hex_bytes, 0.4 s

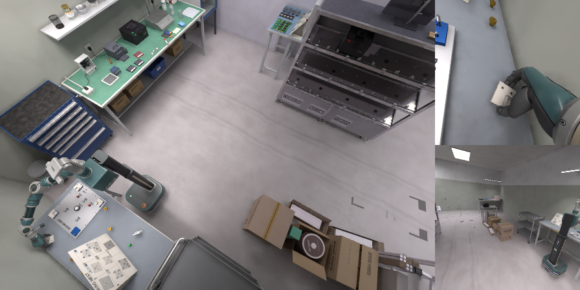R -1412 1720 -101, 0 100 0, 43 0 -90, 53, tips 15 9 125, 23 77 125, 6 78 125, -10 41 59, -21 41 53. Base. Camera 2585, 1 91 42, 100 -1 0

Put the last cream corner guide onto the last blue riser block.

86781451080180A95C9908008008008008008008008008008018067F17FB80D7EF800800800
